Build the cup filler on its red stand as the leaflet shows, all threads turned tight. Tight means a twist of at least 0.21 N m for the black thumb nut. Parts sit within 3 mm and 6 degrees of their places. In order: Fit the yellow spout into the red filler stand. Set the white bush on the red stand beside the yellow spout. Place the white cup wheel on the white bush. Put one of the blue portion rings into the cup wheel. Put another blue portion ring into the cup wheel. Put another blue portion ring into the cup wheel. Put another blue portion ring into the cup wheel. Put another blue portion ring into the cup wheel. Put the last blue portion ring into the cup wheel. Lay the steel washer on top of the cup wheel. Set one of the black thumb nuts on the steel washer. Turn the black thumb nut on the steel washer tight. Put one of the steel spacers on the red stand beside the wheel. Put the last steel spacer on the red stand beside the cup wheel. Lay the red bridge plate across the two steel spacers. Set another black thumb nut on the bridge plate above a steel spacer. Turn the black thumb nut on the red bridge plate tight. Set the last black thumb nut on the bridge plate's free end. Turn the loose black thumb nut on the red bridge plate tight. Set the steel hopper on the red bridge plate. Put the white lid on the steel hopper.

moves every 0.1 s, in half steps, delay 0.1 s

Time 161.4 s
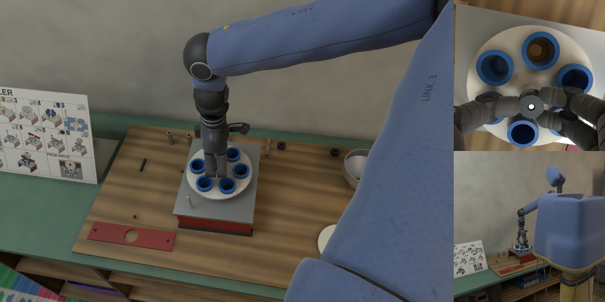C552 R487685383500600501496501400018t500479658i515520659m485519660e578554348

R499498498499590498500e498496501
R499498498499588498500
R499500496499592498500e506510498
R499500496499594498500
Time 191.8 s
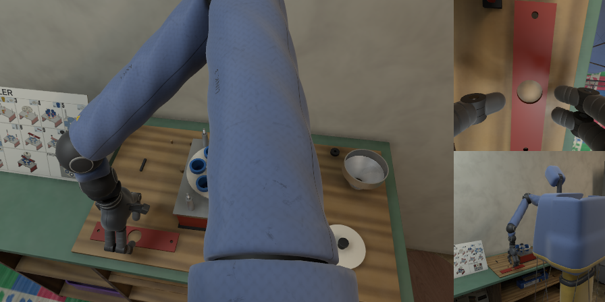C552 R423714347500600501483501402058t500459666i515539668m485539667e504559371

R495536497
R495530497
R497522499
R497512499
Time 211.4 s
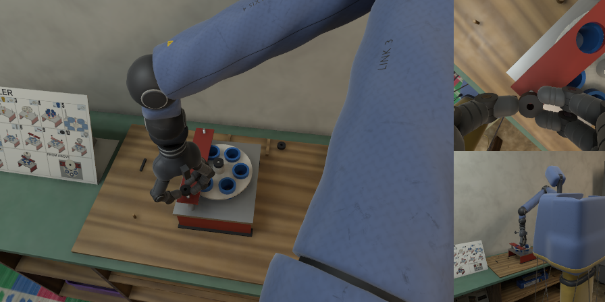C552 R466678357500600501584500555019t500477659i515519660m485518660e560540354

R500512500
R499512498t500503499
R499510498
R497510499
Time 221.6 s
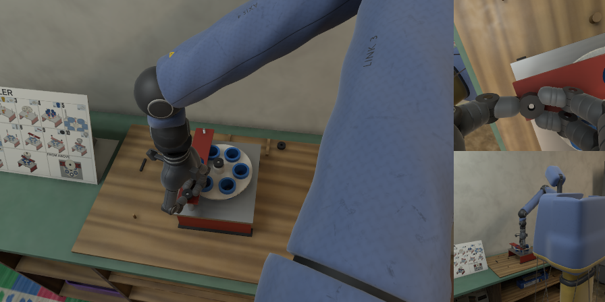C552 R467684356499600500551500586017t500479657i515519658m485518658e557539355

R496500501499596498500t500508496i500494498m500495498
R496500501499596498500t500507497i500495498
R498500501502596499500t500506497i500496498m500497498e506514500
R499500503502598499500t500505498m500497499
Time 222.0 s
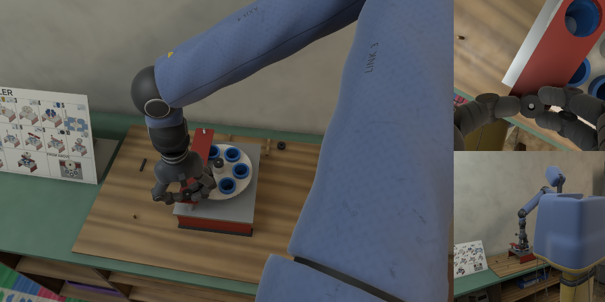C552 R466684357500600501598499522017t500479658i515519659m485518659e558542356

R499500503499598498500i500497499
R499502503499596498500t500505498m500497499e509514501
R501502502499596498500
R501500502501596497500
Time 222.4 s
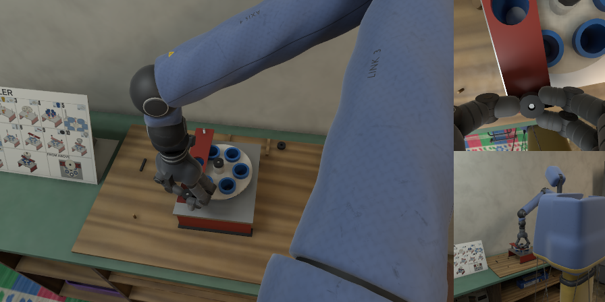C552 R466684357501600500587499451018t500479658i515519660m485519659e559545356

R501502502501598497500t500504498e510514499
R502502499500596500500
R502500499500596500500
R502502499499596498500e512514498
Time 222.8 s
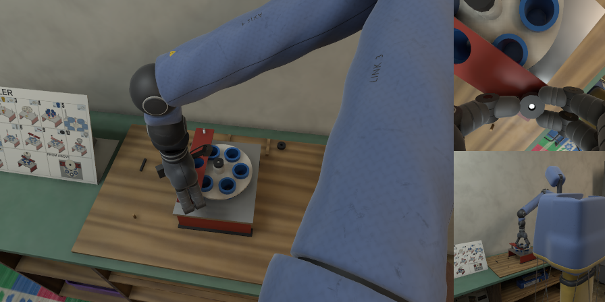C552 R467684358501600500533500406018t500479658i515520660m485519660e561549356

R502502499499596498500
R501500497501596497500
R501502497501596497500e514514498
R501502497500596500500
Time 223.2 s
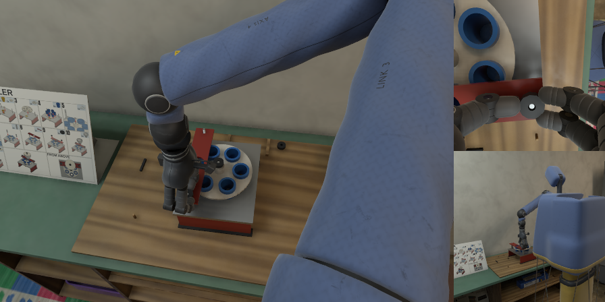C552 R467684358501600499462500407018t500479658i515519660m485519660e563553356

R501500496500596500500
R501502496499598498500e511512496
R499502496499596498500
R499500496499596498500
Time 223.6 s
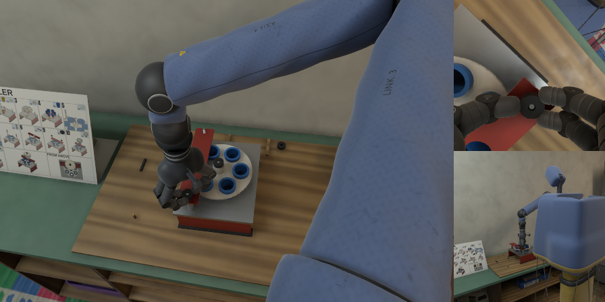C552 R468684357500600499410499457018t500479658i515520660m485519660e566556355

R499502496500596500500e515516495
R499502496502596499500
R497500497501596497500
R496502495499598498500e506514498
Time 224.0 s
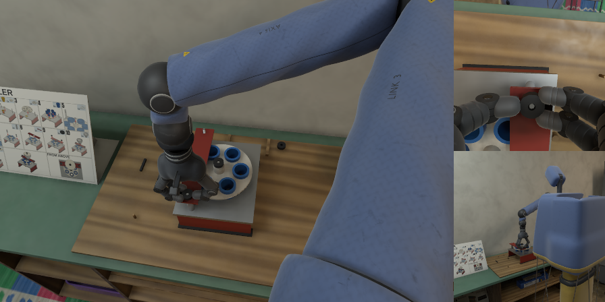C552 R468684357499600499404499526018t500479658i515520660m485519659e568559355

R497502497499596498500
R497500497499594498500
R495502497500592500500e508512498
R495502497502566499500
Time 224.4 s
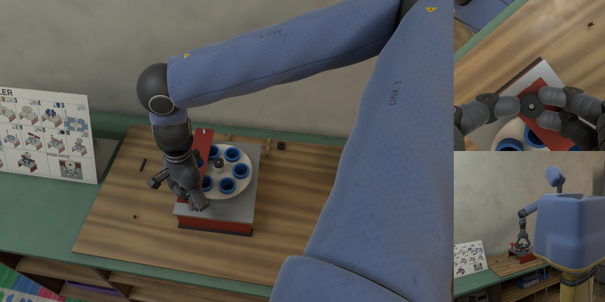C552 R467684357499600499445500583018t500479658i515519660m485519659e569563355

R497500497502528499500
R497502499500506500500
hold
hold
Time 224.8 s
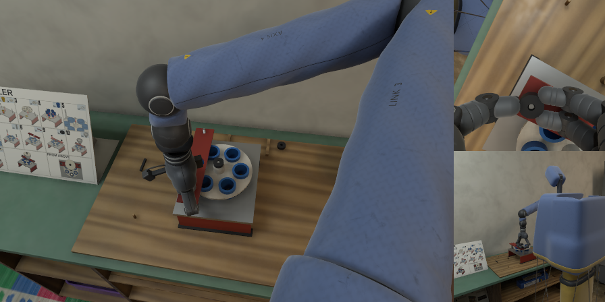C552 R467684357499600500472499596018t500478658i515519660m485519659e569563355

Rt500502499i500499499m500499499
R497500499500498500500t500499500i500501500m500501500
R497500499500492500500t500498500i500502500m500502500
R497502497500486500500t500497500i500503500m500503500
R499502498500462500500t500496500i500504500m500504500
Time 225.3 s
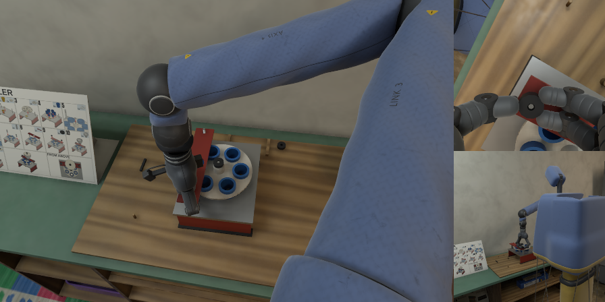C552 R467684357499600500470499595021t500477658i515520660m485520659e569563355

R499500498500428500500m500504500e499488498
R499500498500408500500t500499500
R497500499500404500500e496482499
R500500500500404500500i500501500
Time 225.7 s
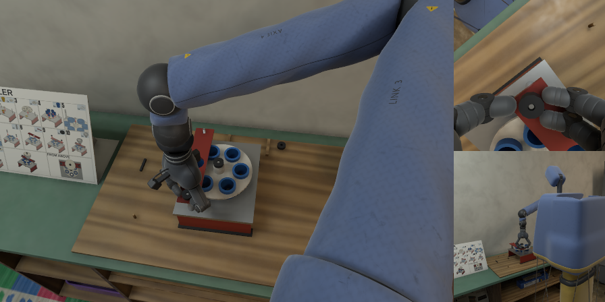C552 R467684357499600500437499577028t500474658i515524660m485523659e569562355

R500500500500404500500
R498502501501404502500m500501500e497486499
R498502501501404502500
R498500501500404500500
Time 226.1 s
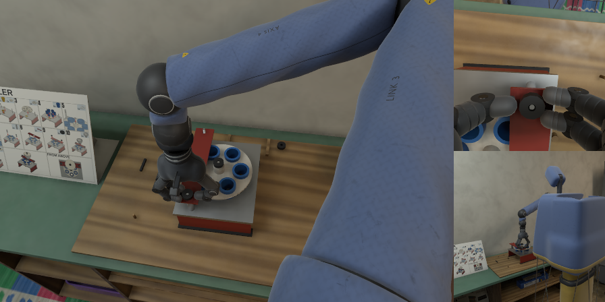C552 R468685357499600499400499508028t500474658i515525660m485524659e568558355

R497500499500404500500e492484501
R496500501500404500500
R496500499500404500500e490478501
R497502499500402500500
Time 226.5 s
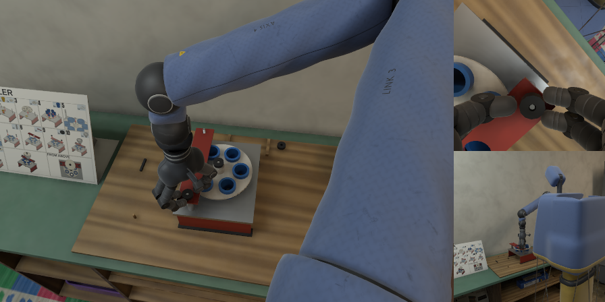C552 R467684358500600499420500440028t500474658i515525660m485525659e565555355

R497500499500402500500
R496500499499404503500e491484499
R495500497499404503500
R497500497501404502500
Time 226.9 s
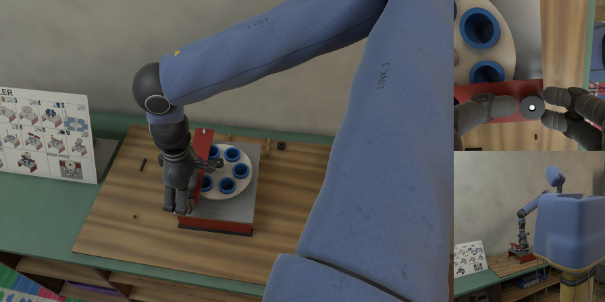C552 R467684358501600499481499402028t500474658i515525660m485525659e563551356

R497500497500406500500e492482501
R495500497500406500500
R495500497501406502500e495484497
R497502497501404502500
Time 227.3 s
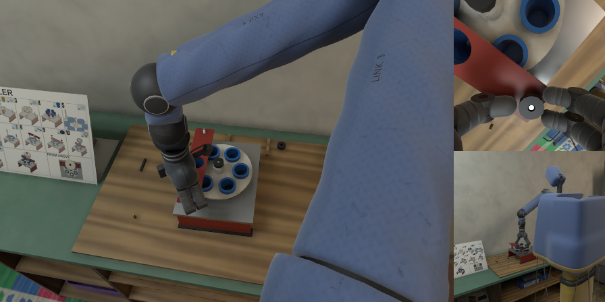C552 R467684358501600500551499414028t500474658i515525660m485525659e560548356

R499500496501402502500e492482496
R497500497500404500500
R497500497500406500500
R496502495501404502500e499486496
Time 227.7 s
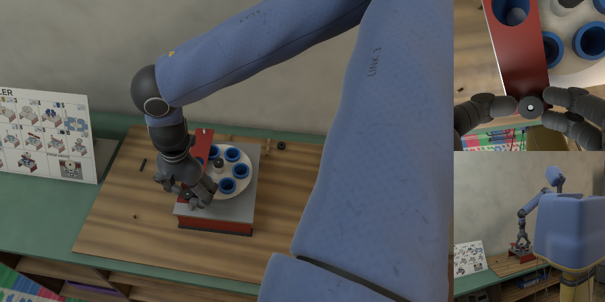C552 R466684357501600501595499469028t500474658i515525660m485525659e558544356

R498502494501404502500
R501500496500404500500
R499500496500404500500e501484496
R499500496499404503500
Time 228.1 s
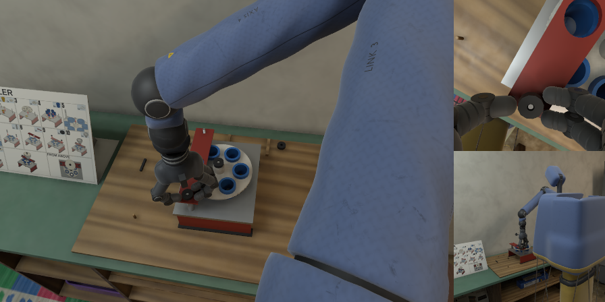C552 R467685357500600501592499539028t500474658i515525660m485525659e558541356

R499500496499404503500e502484493
R501502497500404500500
R499500496500406500500e492480496
R499500498500426500500
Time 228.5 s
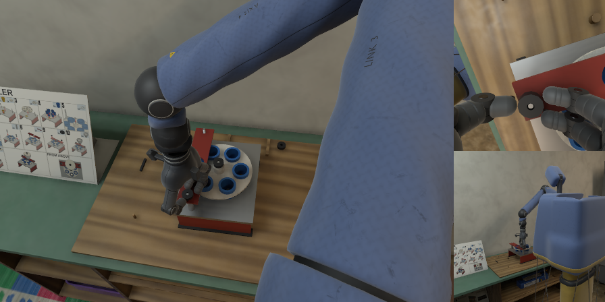C552 R467684357499600501542500591028t500474658i515525660m485525659e556538355

R499500498500464500500
hold
hold
hold
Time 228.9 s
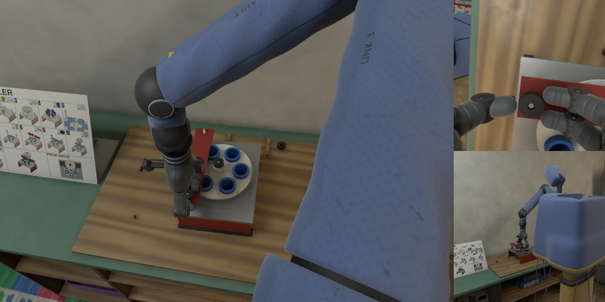C552 R467684357499600501509499600028t500474658i515525660m485525659e556536355

Rt500505500i500495500m500496500
R497502499500502500500
hold
R497500497500504500500t500498500i500500501m500499501
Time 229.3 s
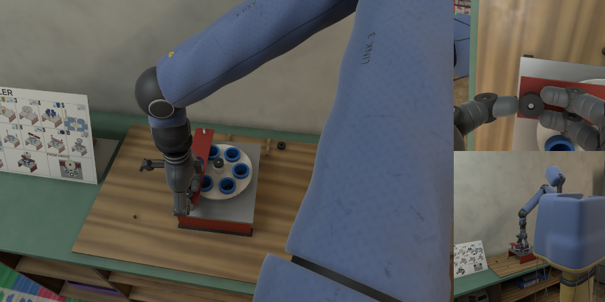C552 R467684357499600500510500599022t500477658i515522660m485522659e556536355

R497500497500506500500t500503498i500496498m500497499
R497502499500514500500t500509495i500491496m500493497
R497502499500546500500t500510495i500491495m500493496
R497500499502578499500t500507497i500494497m500496498e506510500
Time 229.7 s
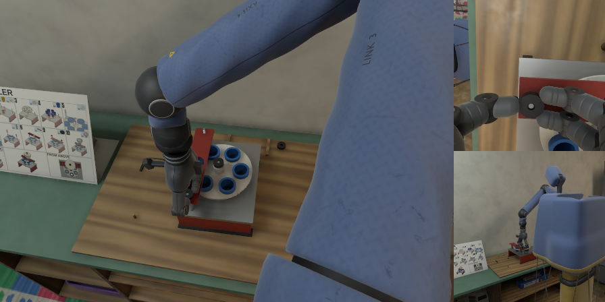C552 R467684357499600500520500598019t500478657i515521660m485519659e556537355

R496500499501594497500t500508496i500493497m500496498
R496500499499596498500t500509496i500492497
R496500501500598500500t500510495i500491496m500495498e508516499
R498500501501596497500t500512495i500489496m500492497
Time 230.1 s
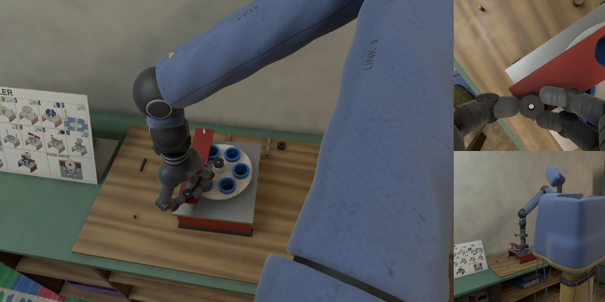C552 R466685357500600501578500562019t500479657i515520659m485519658e557540355

R498500501501596497500t500511495m500493498
R496500501500596500500i500490496m500494498e513518500
R499500503500596500500t500509496i500491496m500495498
R499502503499598498500t500508497e504510501
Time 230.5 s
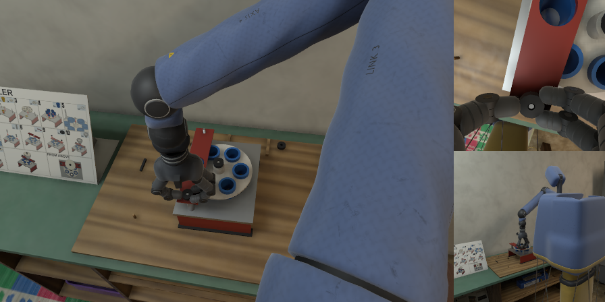C552 R466684357500600501600500495018t500479658i515520660m485518659e558543356

R499502503499598498500i500492497m500496498
R501500502501596497500t500507497i500493497
R501502502501596497500
R501502502499596498500t500506497m500497499e510512499
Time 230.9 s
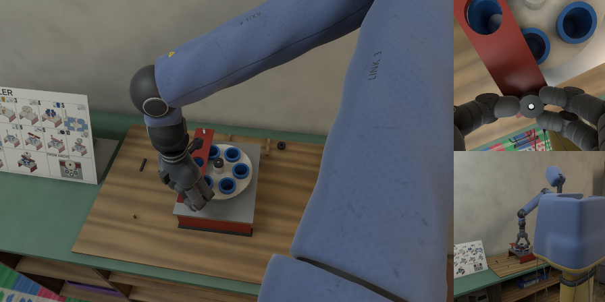C552 R466684357501600500577499436018t500479658i515520660m485519659e560546356

R503502501500598500500
R502502499500598500500
R502502499499598498500e514516498
R502502499499596498500
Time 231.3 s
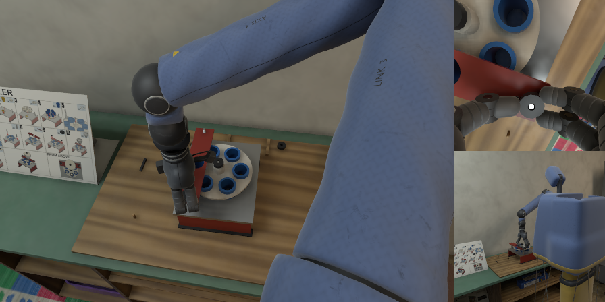C552 R467684358501600499506499400019t500479658i515521660m485519660e562550356

R501502497501596497500
R503502497499596498500t500507497i500492496m500495498e513516496
R501502497499596498500
R501502497500596500500
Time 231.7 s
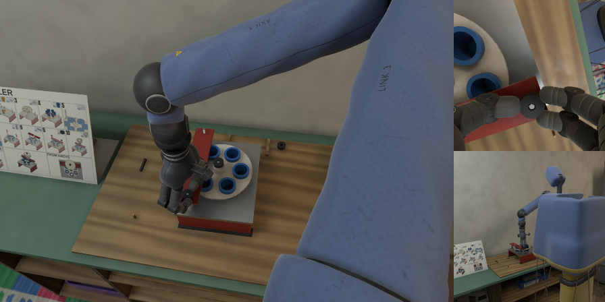C552 R467685358501600499438499421019t500479658i515521660m485519659e564554356

R501502496502596499500e515512495
R501502496499598498500
R499502496499596498500
R498502494499598498500e516516497
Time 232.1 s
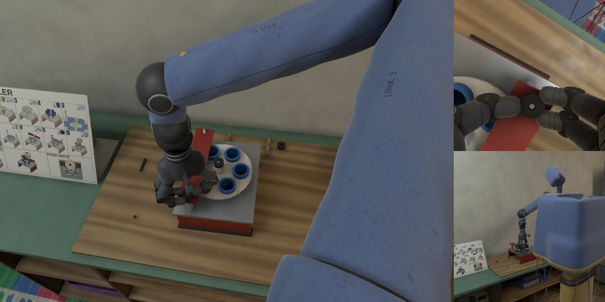C552 R468685357500600498402499482018t500479658i515521660m485519659e566557355

R498502494502596499500
R498502494501596497500
R496500495499596498500e508512498
R496502495500594500500
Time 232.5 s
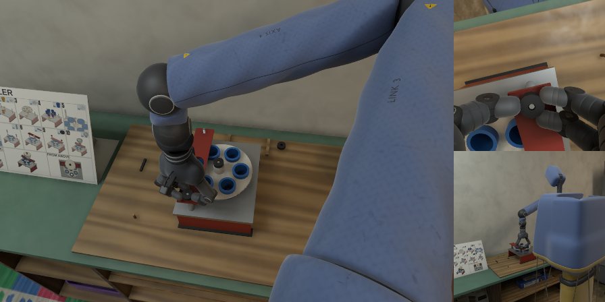C552 R468685357499600499410500544018t500479658i515521660m485519659e568561355

R497502497500594500500e505510496
R495502497499592498500
R495502497499564498500
R497502497500528500500
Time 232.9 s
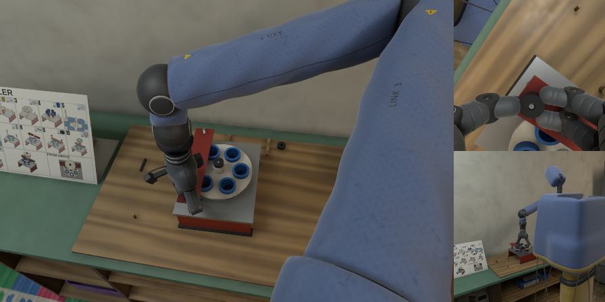C552 R467685357499600500466500594018t500479658i515521660m485519659e569563355

hold
hold
Rt500504498i500495498m500497499
R497500499502496499500t500501500i500499500m500499500
R497500499502492499500t500499500i500501500m500501500
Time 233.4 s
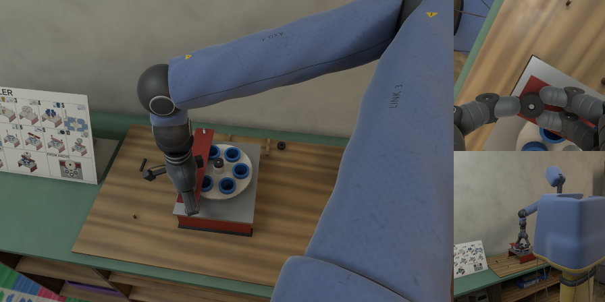C552 R467685356499600500472500596018t500479658i515521660m485519659e570564355

R497502499500482500500t500498500i500502500m500503500
R497502499500450500500t500497500i500503500m500504500e504492499
R499502498500420500500t500497500i500503500
R499500498500408500500m500503500e499484498
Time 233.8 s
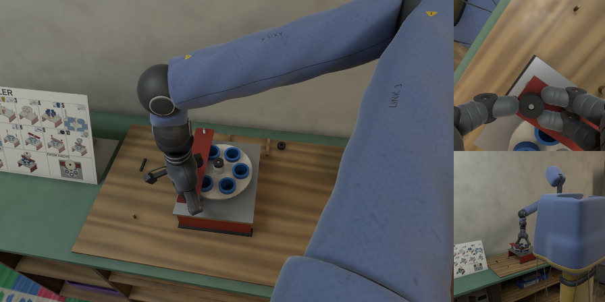C552 R467685357499600500454499589023t500476658i515523660m485521659e569563355

R499500498500404500500m500502500
R498500501500402500500e496484499
R498500501498404501500t500499500
R498500501498406501500m500501500e500484500
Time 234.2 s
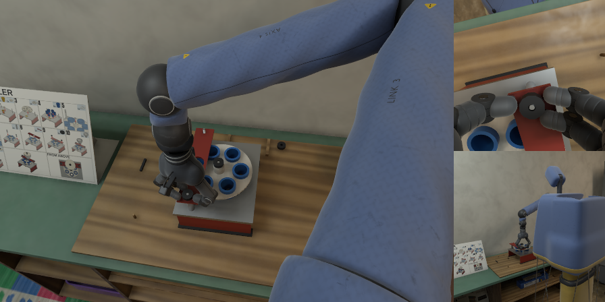C552 R468685357499600499407500537028t500474658i515525660m485524660e568560355

R498500501501404502500
R498502501501404502500e496482499
R499502498500404500500
R497500499500404500500
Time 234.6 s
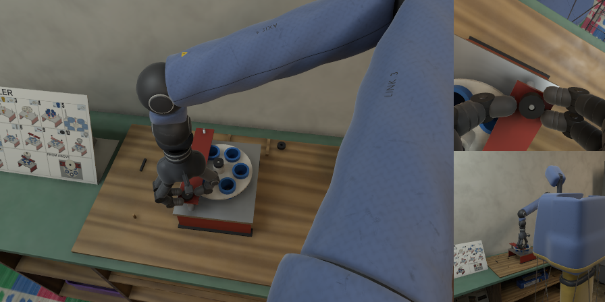C552 R468685357500600498406499467029t500474658i515525660m485525660e567557355

R496500499501404502500e489484499
R496502499501404502500
R497500499500404500500
R496500499500404500500e488480502
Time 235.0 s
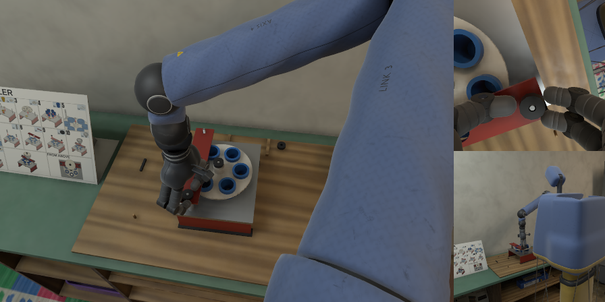C552 R467685358501600499452499412029t500474658i515525660m485525660e564553356

R496500499501404502500
R497500497501404502500
R497500497500404500500e494482500
R495500497500404500500
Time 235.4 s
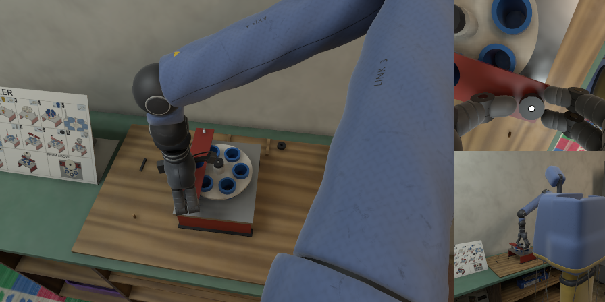C552 R467685358501600500522499402029t500474658i515525660m485525660e562550356

R495500497500404500500e489480499
R497502497500404500500
R497500497501406502500e499484496
R499500496499406503500
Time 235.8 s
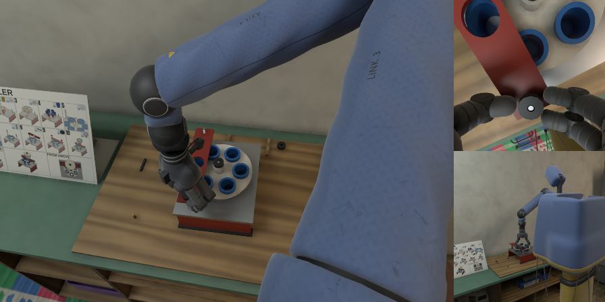C552 R467685358502600501581499442029t500474658i515525660m485525660e559546356

R499500496501404502500
R498502494500404500500e497484497
R496500495500404500500
R497500497500406500500e499482496
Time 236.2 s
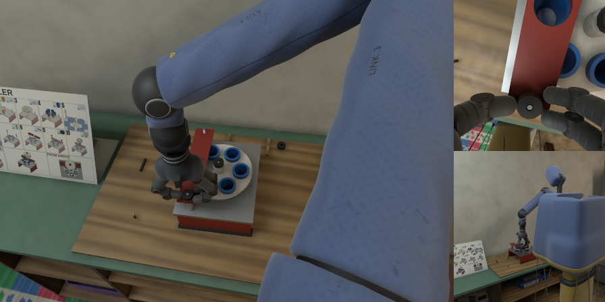C552 R467685357501600501599499510029t500474658i515525660m485525660e558543356

R499500496501402502500
R501502496499402503500e500482494
R501502496498404501500
R499500496500404500500
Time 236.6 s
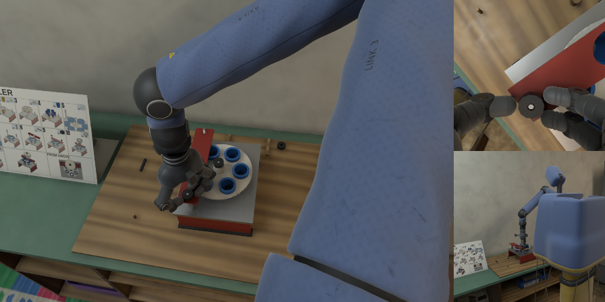C552 R467685357499600501568500573029t500474658i515525660m485525660e557539355

R499500496501408502500e498486494
R499500498501436502500
R499500498500474500500
hold
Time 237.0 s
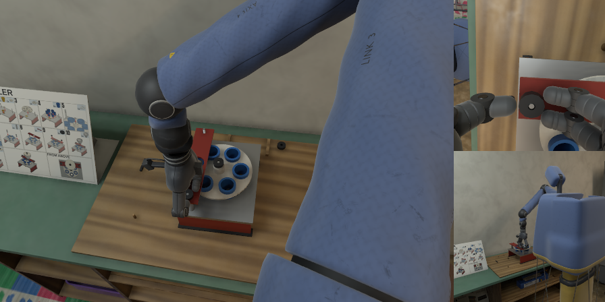C552 R467685356499600501516499599029t500474658i515525660m485525660e556536355

hold
Rt500503500i500497499m500498500
R497502499500502500500t500505500i500495499m500496500
Ri500495500
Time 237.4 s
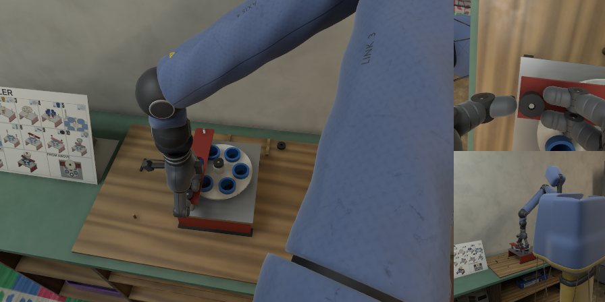C552 R467685356499600501510499599027t500475658i515524660m485524660e556536355

R497500499500502500500t500504500i500495500m500496500
R497500497500506500500t500500499i500499499m500499499
R497500497500516500500t500505497i500496497m500496498
R497502499500546500500t500509494i500492495m500493496
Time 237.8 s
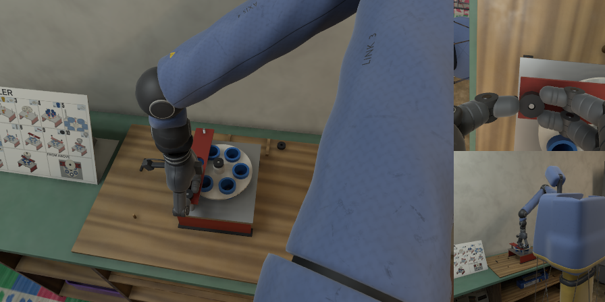C552 R467685356499600501515500599021t500478658i515521660m485520659e556536355

R497502499499578498500t500511494i500491495m500492496
R497500499501594497500i500491496e505512503
R496500499501596497500t500509496i500492497m500495498
R496500501501596497500t500511496i500491497m500493498e507510502
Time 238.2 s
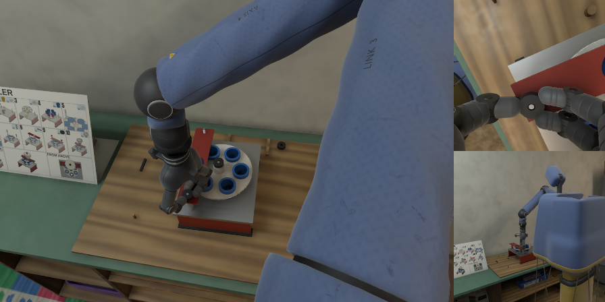C552 R467685356500600501566499575017t500479657i515519659m485518658e557539355

R498500501500598500500t500510496
R498500501502596499500t500509496m500494498e508512499
R499500503501596497500t500508496i500493497m500495498
R499500503499598498500t500506497i500494498m500497499
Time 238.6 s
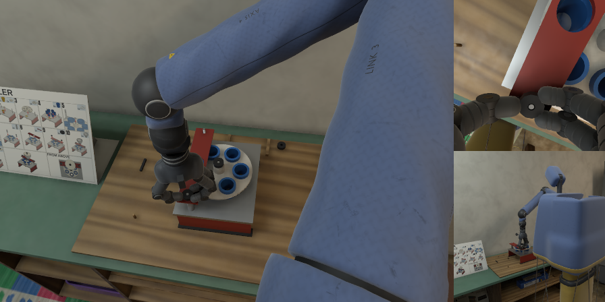C552 R466685357500600501599500513016t500479657i515519659m485517658e558543356

R501500502499596498500t500506498i500495498e513516500
R501500502502596499500t500505498m500498499
R501502502501598497500i500496498e513512500
R501502502499596498500t500504498m500498499
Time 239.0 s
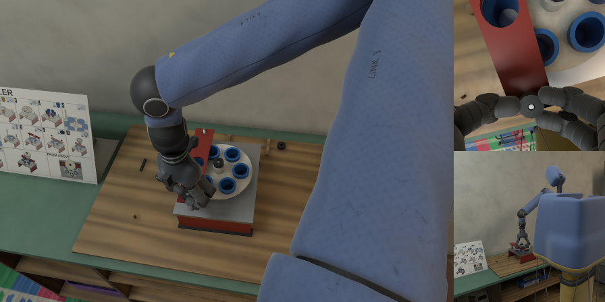C552 R466685357501600501582500443017t500479658i515519660m485518659e559546356

R501502502499596498500e512514498
R502502499502596499500
R502500499501596497500
R502502499499596498500t500505499e514514498
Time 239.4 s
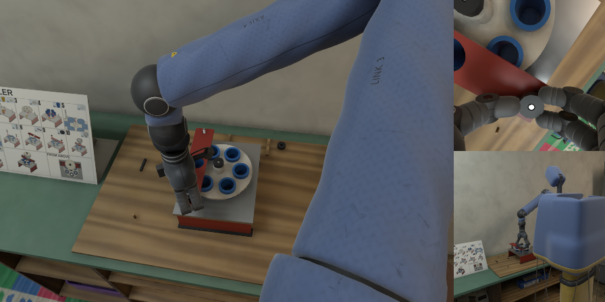C552 R467685358501600500523500403018t500479658i515519660m485518659e561550356

R502502499500596500500m500497499
R503500497500598500500i500495498e519516494
R503502497499596498500
R501502497499596498500e511514496
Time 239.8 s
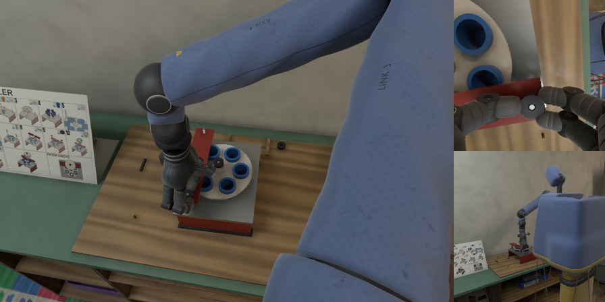C552 R467685358500600499453499412017t500480658i515520660m485519659e564553356

R501502496499594498500
R501502496501596497500
R501502496502596499500t500503499e513516496
R498502494500596500500m500497499
